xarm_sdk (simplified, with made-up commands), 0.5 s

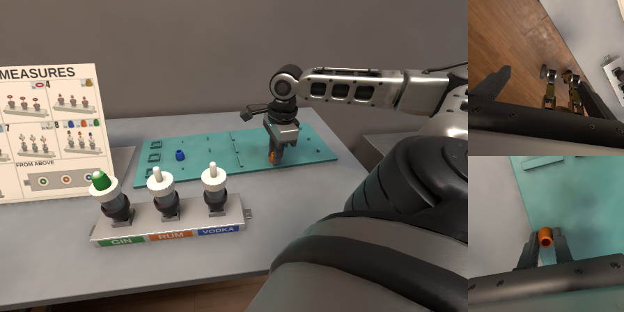R 308 -457 910, 0 0 -100, 82 -58 0, 23. L 452 250 1179, 0 0 -100, 0 -100 0, 110. Base. Head -47 41. Camera 97 -62 1284, 51 -56 -65, -74 -68 0
right.set_servo_cartesian([307.8, -457.4, 910.2, -179.9, 0.1, 54.7])
right.set_gripper_position(181)
left.set_servo_cartesian([451.8, 250.4, 1178.9, 180.0, 0.0, 0.1])
left.set_gripper_position(850)
base.move(0.0, 0.0, 0.0)
head.move(-47.3, 40.6)

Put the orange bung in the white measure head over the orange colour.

right.set_servo_cartesian([317.8, -400.3, 996.5, -179.9, 0.0, 54.7])
right.set_gripper_position(158)
left.set_servo_cartesian([451.8, 250.5, 1178.7, 180.0, 0.0, 0.1])
base.move(-0.2, 0.0, 0.0)
